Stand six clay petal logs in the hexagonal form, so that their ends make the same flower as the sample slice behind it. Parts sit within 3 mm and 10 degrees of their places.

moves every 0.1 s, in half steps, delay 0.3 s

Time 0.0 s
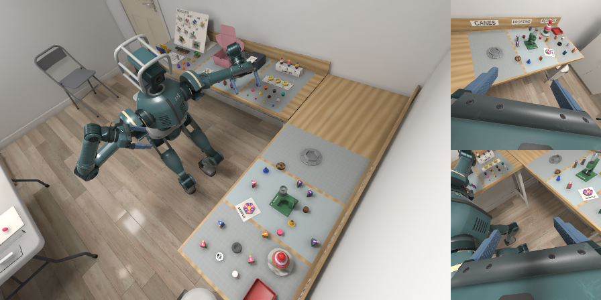C553 R385679409567566535545501411110e301700385 L504677472527557422406499467110e494705561

hold
R500496500 L500496500
R500488500e500488500 L500488500e500488500
R500478500e498476502 L500478500e498476502
R500468500e496466503 L500468500e498466502
R500458500e498456502 L500458500e498456502
R500450500e502450500 L500448500e500450500
R500442500e509450495 L500442500e505448491
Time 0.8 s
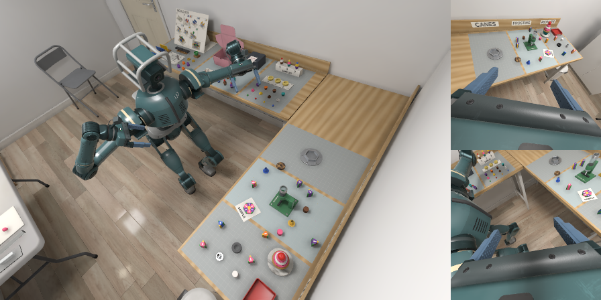C553 R385675409567566535545501411110e301698384 L504673472527557422406499467110e494703560

R500448500e511456494 L500448500e505456489
R500456500e506460497 L500458500e503462494
R500466500e498464500 L500464500e500464500
R500468500e498466500 L500468500e498466502
R500462500e498462500 L500464500e498462502
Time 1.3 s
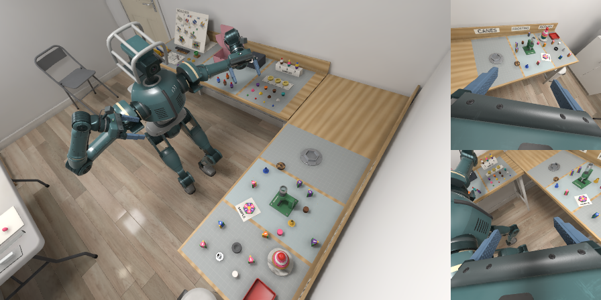C553 R385663408567566535545501411110e302685384 L504661472527557422406499467110e495690559

R500454500e500456500 L500454500e500456500
R500454500e498454500 L500454500e500454500
R500454500e500454500 L500454500e500454500
R500454500e500454500 L500456500e500454500
R500458500e500458500 L500458500e500458500
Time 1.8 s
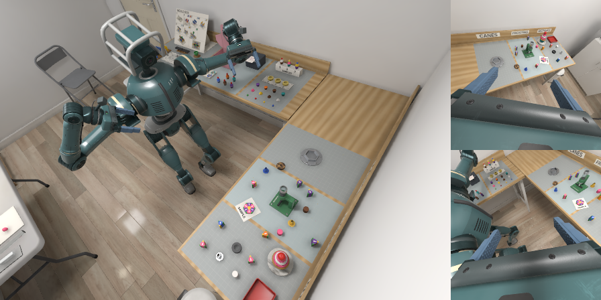C553 R385650408567566535545501411110e302675384 L504648472527557422406499467110e495679559

R500462500e498462500 L500460500e500460500
R500464500e498462500 L500462500e498460502
R500460500e498458500 L500460500e498458502
R500460500e494456503 L500460500e497456506
R500468500e487458508 L500468500e495460511
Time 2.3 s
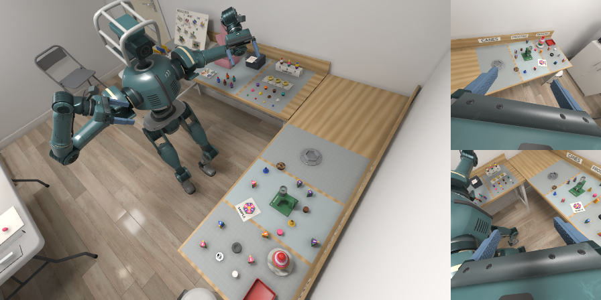C553 R385639408567566535545501411110e302663384 L504637472527557422406499467110e495667559

R500480500e489472506 L500482500e495474509
L500492500e499490504
Re500500498
hold
hold
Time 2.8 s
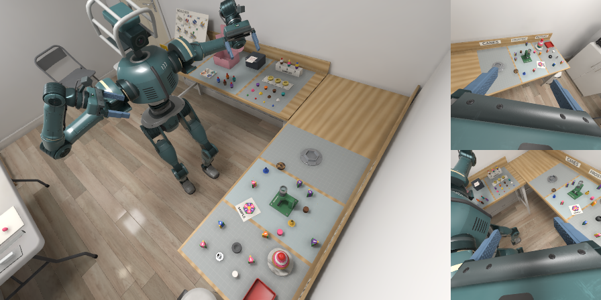C553 R385631409567566535545501411110e300652385 L504629472527557422406499467110e494657561

hold
hold
B505501502
B513502507
B524503513
B534505519
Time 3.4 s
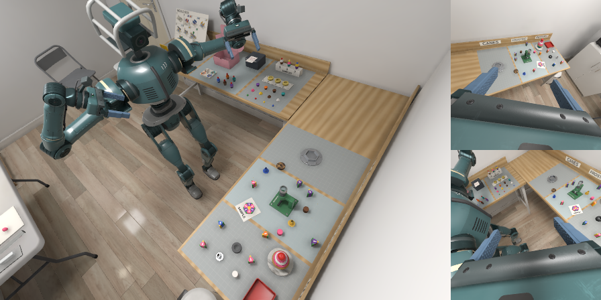C553 R385631408567566535545501411110e300652385 L504629472527557422406499467110e494657561

B543507523
B550509527
L502500500 B557510531
B561511534
B564511535
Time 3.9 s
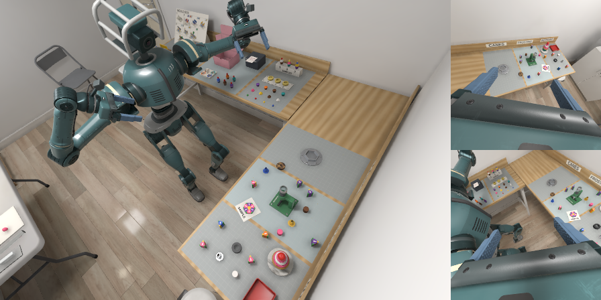C553 R401631400565566538550501413110e318652372 L517629470531557424408499462110e502657559

B566511536
B566511536
B564511535
B560511533
B555510530
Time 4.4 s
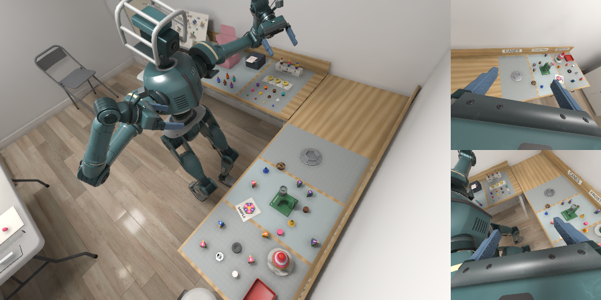C553 R442631385559566547561501421110e363652346 L547629469540557428413499450110e521657555

B549508527
B542507523
B533505518
B523503513
B513502508
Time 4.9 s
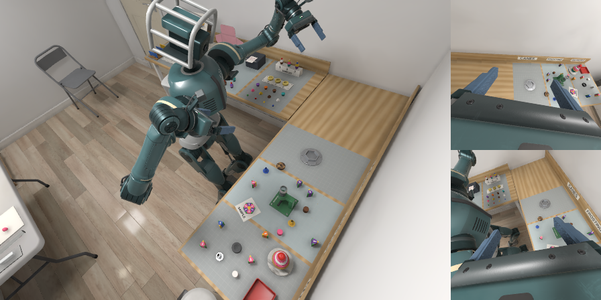C553 R482631376553566553570501429110e408652328 L577629472549557434420499440110e540657554

hold
hold
hold
hold
hold
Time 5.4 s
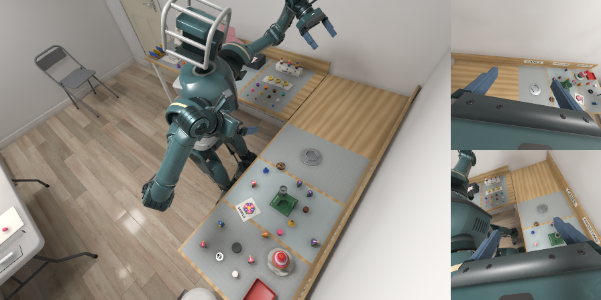C553 R496631373551566556573501432110e425652322 L587629474552557436423499437110e546657554

hold
hold
hold
Re514510500
Re534518497
Re546526496
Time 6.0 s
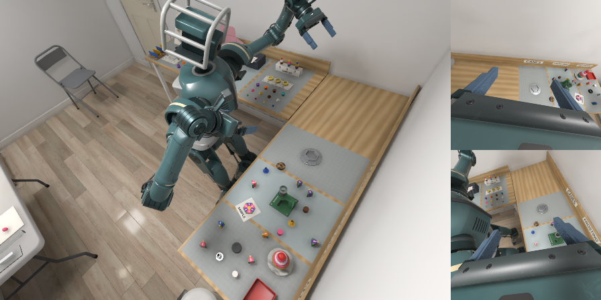C553 R496631374551566556573501432110e425652322 L586629474552557436423499437110e546657554

Re548526498
Re552528499
R500500502e542520500
hold
hold
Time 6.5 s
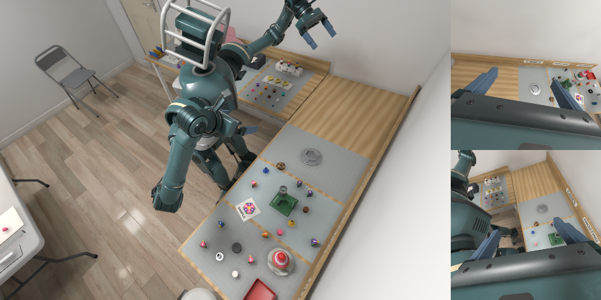C553 R496631373551566556573501432110e433657322 L586629474552557436423499437110e546657554

R500502498500500500460 L498502498500500500460
R498512488498506502460 L490510489502502500460
R499526478496516503460 L481522478504504501460
R497542464497526504500 L469538466506508503467
R498556454497530504500e429528512 L457550453508510503500
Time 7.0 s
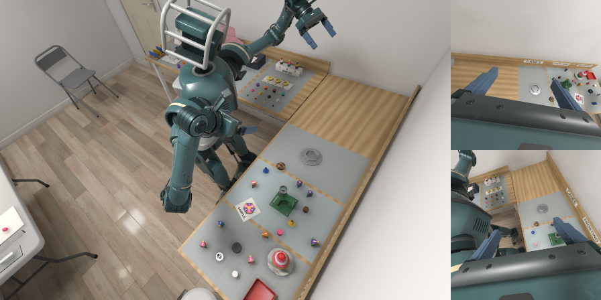C553 R496631374551566556573501432109e438660322 L586629474552557436423499437109e547657554

R498568444495532507500e453552514 L450558444508512503500
R498574438495534507500e480572519 L448562440508512503500
R497580434497534508500e481578525 L445568437509510505500
R497582432497534508500e462564529 L441568435509510505500
R497584432497536508500e446550534 L439568436508512503500
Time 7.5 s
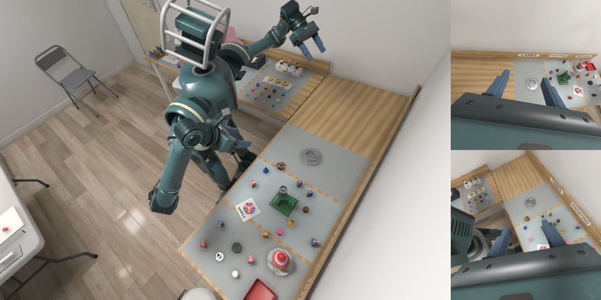C553 R495643363560570540555501417064e424667324 L577640463546561436418501443064e548659551

R497584432497536508500e442538534 L441568435508512503500
R497584432497534508500e456542536 L441570435508510503500
R497584434497534510500e466540535 L443568437508510503500
R497584432497536510500e462528533 L443568435508512503500
R495582432499536508500e468528533 L441570435509512505500
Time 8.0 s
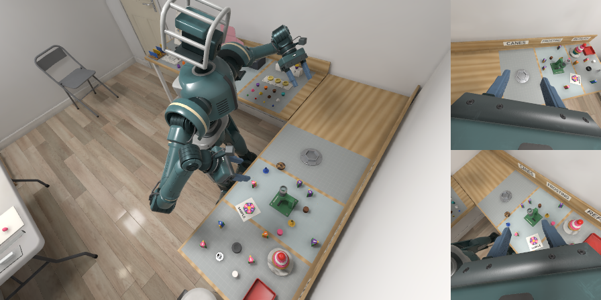C553 R494665345564575517525501403064e414684332 L561659446537568437413503452064e556666539

R495582434499534508500 L441568435509510505500
R497582434501534508500 L441568435508510503500
R497582432501536508500 L443568437508512503500
R497582434501536508500 L441568437508512503500
R497582434501534508500 L441568435508512503500
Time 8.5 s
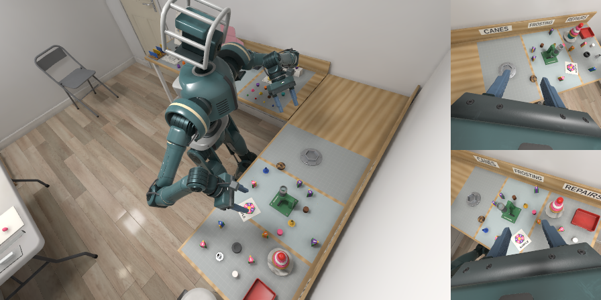C553 R493688326560580496492501400064e406693341 L545678428529574440408503461064e563675517

R497580434501534508500 L443568435508510503500
R497582434503536508500 L443568437509510505500
R497582436505536507500 L441568437508512503500
R498580440505534507500 L441568435508512503500
R499578446503534508500 L441568435508512503500
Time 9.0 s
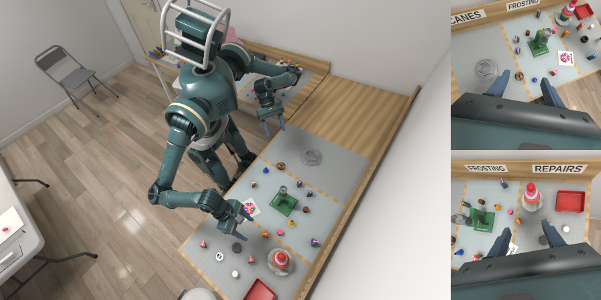C553 R492710308550584479460500408064e404698346 L530697410521580444404504471064e560684494

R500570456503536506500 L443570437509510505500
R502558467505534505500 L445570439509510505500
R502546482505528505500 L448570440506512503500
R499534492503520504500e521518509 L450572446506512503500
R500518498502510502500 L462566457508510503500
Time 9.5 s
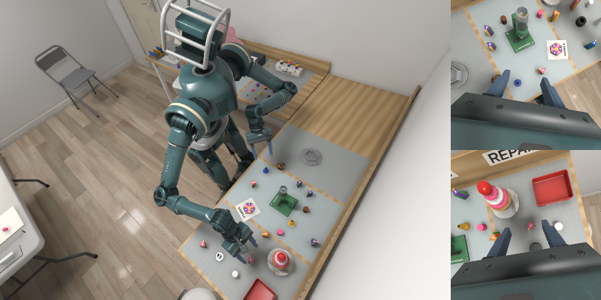C553 R491731293536588469435500424064e410701346 L515714394513585449402503480064e552692475

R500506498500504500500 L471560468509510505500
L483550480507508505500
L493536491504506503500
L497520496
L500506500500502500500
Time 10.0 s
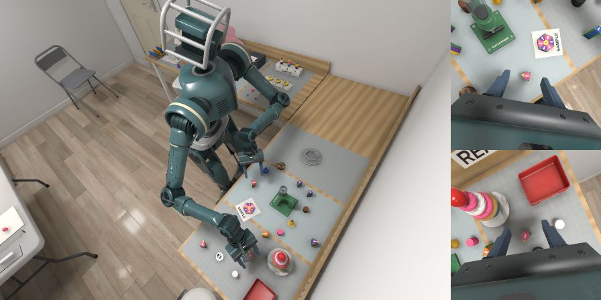C553 R491740289527590466421500438064e415705347 L502735379505590456400501491064e541697464

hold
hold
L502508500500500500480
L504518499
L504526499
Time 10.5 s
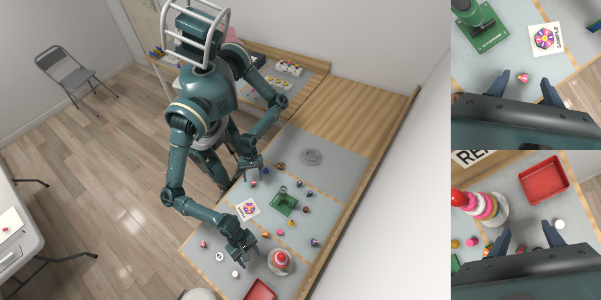C553 R491740289527590465421500438064e415705347 L501740377502591458400500495064e540698463

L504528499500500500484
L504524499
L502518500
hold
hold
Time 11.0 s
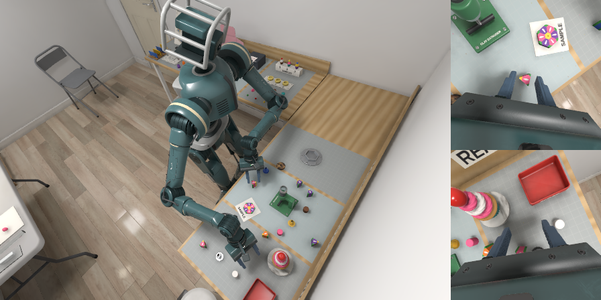C553 R491740289527590465421500438064e415705347 L502745377502591458400500495035e539700464

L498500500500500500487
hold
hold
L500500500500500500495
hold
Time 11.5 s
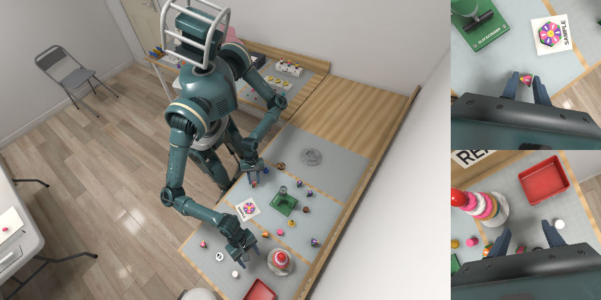C553 R491740289527590465421500438064e415705347 L502747377503591458400500495025e539700465

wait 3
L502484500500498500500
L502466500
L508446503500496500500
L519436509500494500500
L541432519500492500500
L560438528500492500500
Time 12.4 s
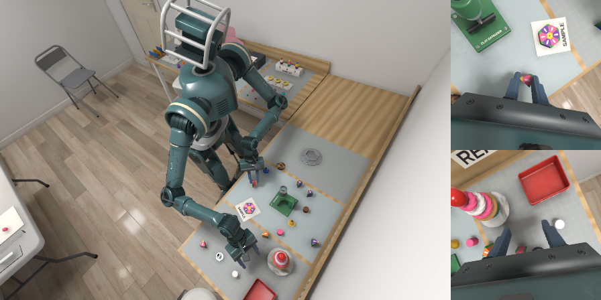C553 R491740289527590465421500438064e415705347 L502744377503591458400500494023e540699464

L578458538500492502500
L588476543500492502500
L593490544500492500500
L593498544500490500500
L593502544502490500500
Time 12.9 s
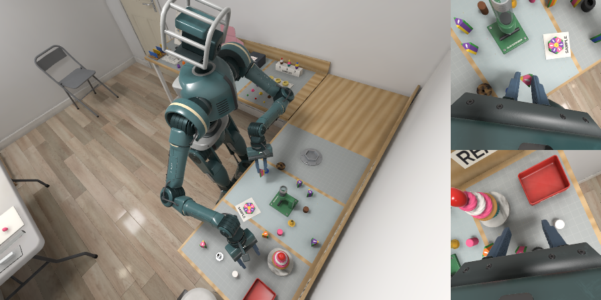C553 R491740289527590465421500438064e415705347 L515728384505590458401500487023e549693470

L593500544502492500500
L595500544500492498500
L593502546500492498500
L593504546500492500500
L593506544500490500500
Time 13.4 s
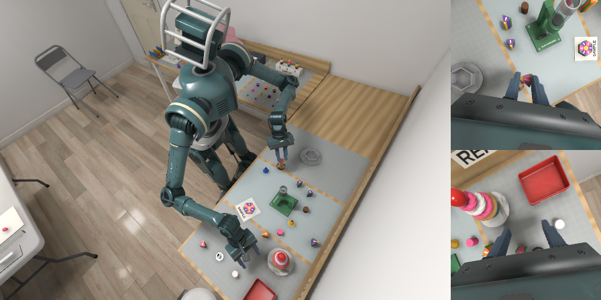C553 R491740289527590465421500438064e415705347 L540726396508591459402499479023e557689489

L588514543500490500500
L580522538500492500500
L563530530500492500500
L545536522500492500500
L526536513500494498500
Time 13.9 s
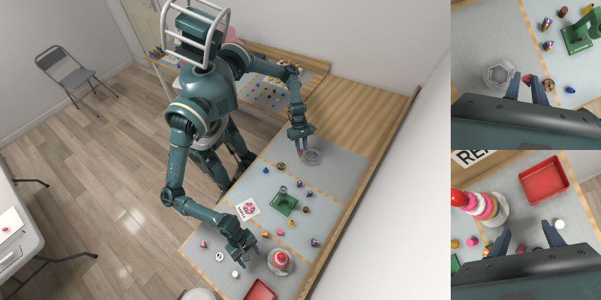C553 R491740289527590465421500438064e415705347 L565728408512590459404500471023e560686505

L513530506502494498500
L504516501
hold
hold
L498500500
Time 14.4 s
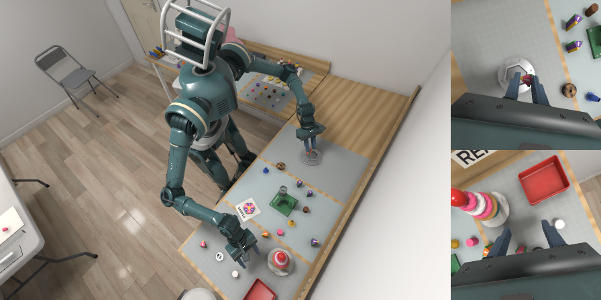C553 R491740289527590465421500438064e415705347 L576737413515590460406500465023e558688510

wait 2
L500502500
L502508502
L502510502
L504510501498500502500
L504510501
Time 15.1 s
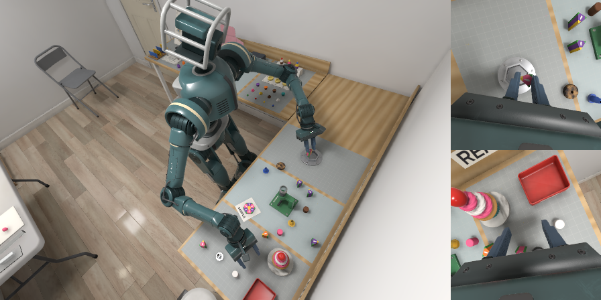C553 R491740289527590465421500438064e415705347 L576737413516591461407501464023e558688509

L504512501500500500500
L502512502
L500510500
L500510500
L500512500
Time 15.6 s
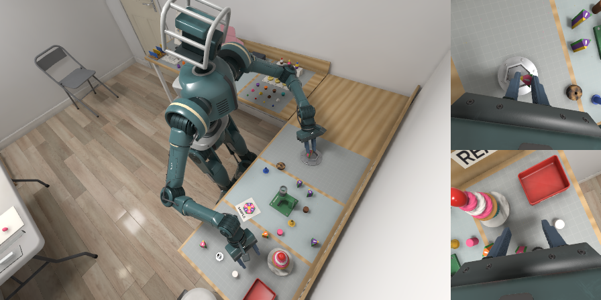C553 R491740289527590465421500438064e415705347 L577740414515590460407500464023e558689510

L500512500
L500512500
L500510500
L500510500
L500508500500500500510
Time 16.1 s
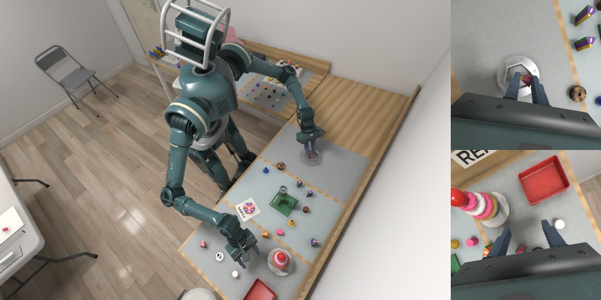C553 R491740289527590465421500438064e415705347 L578743414515591460407500464023e557690510

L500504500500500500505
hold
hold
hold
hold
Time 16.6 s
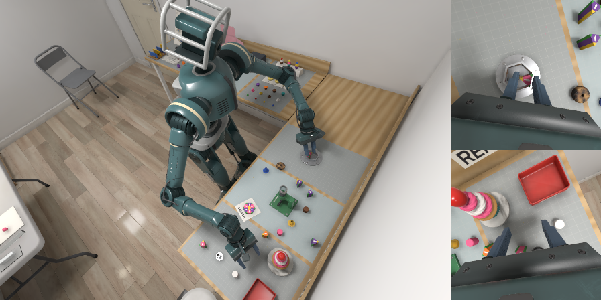C553 R491740289527590465421500438064e415705347 L578746414515591460407500464028e557691509

R497500510500494500488 L500484500
R495502525500488500500 L502466502
R491504538502480500500 L508448515500496500500
R488506544502474500500 L516440532500490500524
R488506546500472500500 L527438553498488498500
R489506542500472500500 L536446572498488500500
R490504534500478502500 L544456585498486500500
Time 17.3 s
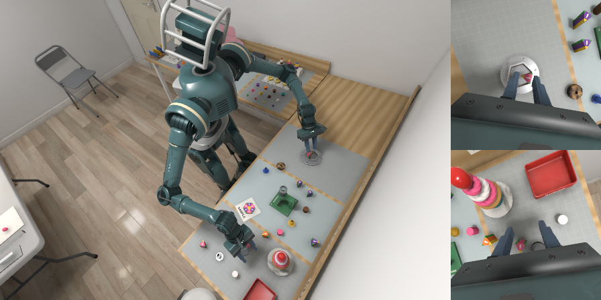C553 R490741295531590469429500430052e411704348 L579737416516591461407500462028e558689511

R493504523500484502500 L546466587500486500500
R498502512 L546472587500488500500
L543474583498488498500
L536480572498486498500
L530484559500486500500
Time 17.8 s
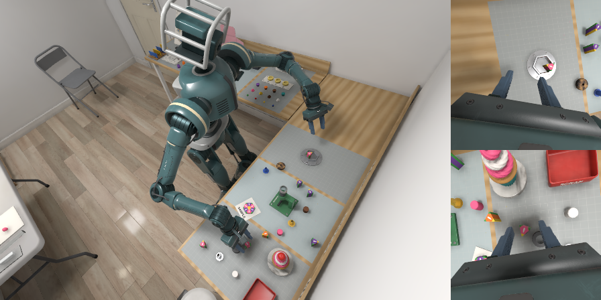C553 R487742304535590476444500417052e403703351 L589724437521590461413500451052e557681528

L522486541500490500500
L516490530500494500500
L508496517500496500500
hold
hold
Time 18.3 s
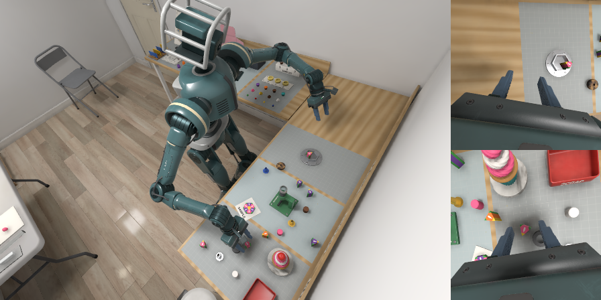C553 R488742305535590476444500417052e403703351 L597720452526589463418500442052e552675541

R501514504500498500492
R503526506500498500482
R503530504
R502526502
R500516502
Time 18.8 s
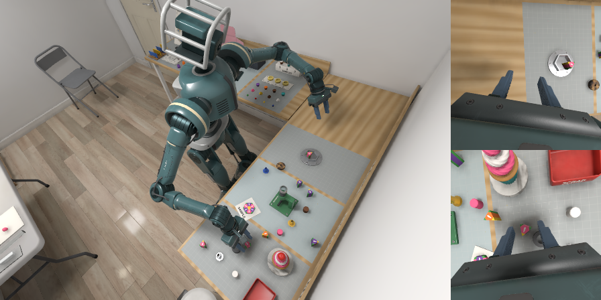C553 R488744305535591477445500416043e403703352 L598719455527589463419500441052e552674543

hold
hold
R500500500500500500486
hold
hold
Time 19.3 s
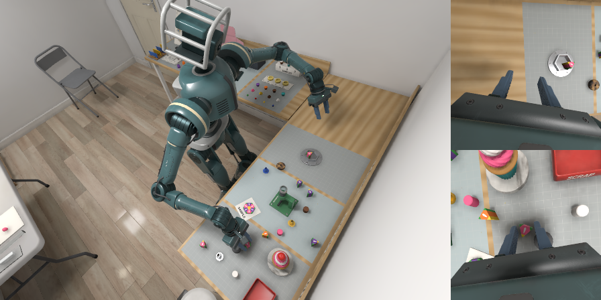C553 R488748305536590477445500416034e403704353 L598719454527589463419500441052e552674543

hold
hold
R500500500500500500495
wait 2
R500482500
R500462502
R503442508500496500500
R509428519502494500500
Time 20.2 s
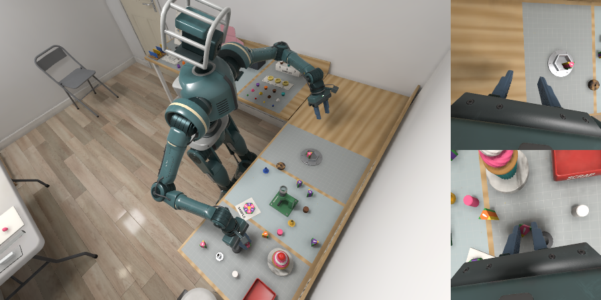C553 R488748305536590477445500416023e403704353 L598719454527589463419500441052e552674543

R518424542502492500500e506488483
R529430567500492500500
R538452584500492500500
R541476593500492500500
R544490599500492500500
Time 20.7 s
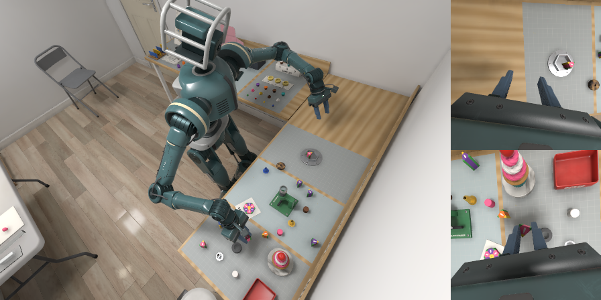C553 R490732310537591479449501414023e403700349 L598719454527589463419500441052e552674543

R546496599500492500500
R546500601500492500500e553530503
R548500599502492498500e564538510
R554500598502492498500e573526500
R557500595500492500500e583508485
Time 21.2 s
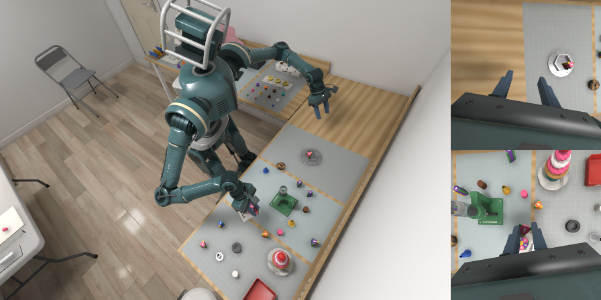C553 R501725336538590480455500411023e411702346 L598719454527589463419500441052e552674543

R561500591500492500500e592496480
R564500588500492500500e599492485
R570500585500492500500e608488492
R573500581500492500500e611482497
R577500576502492500500e609476501
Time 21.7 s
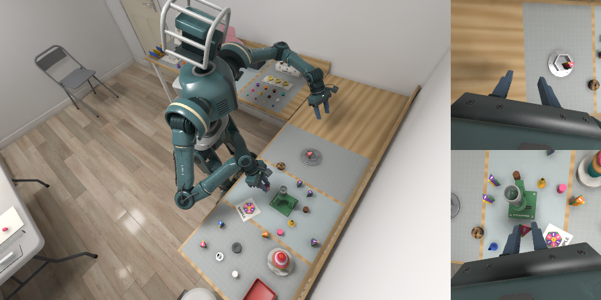C553 R516725362540590483461500408023e432707345 L598719454527589463419500441052e552674543

R582500572502492500500e608466506
R588500567502492500500e606458510
R591500560500492500500e598462523
R594500556500492500500e588476541
R594500556502490500500
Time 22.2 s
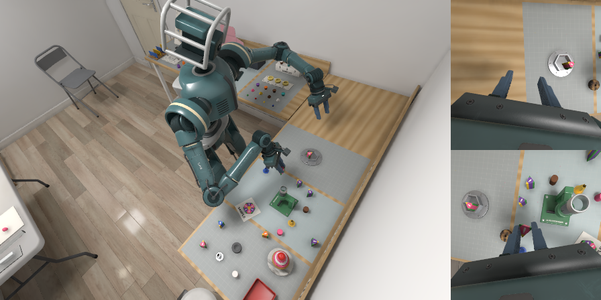C553 R534725382541590486467500406023e462702344 L598719454527589463419500441052e552674543

R596500554502490500500
R598502553500492500500
R594506550500492498500
R587512547502492498500
R574522538502492500500
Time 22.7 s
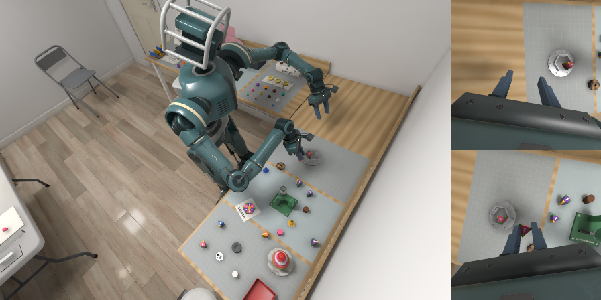C553 R562725399541591489475500403023e487694356 L598719454527589463419500441052e552674543

R559528530502492500500
R537532519502494498500
R517530510502496498500
R504520503500496500500
hold
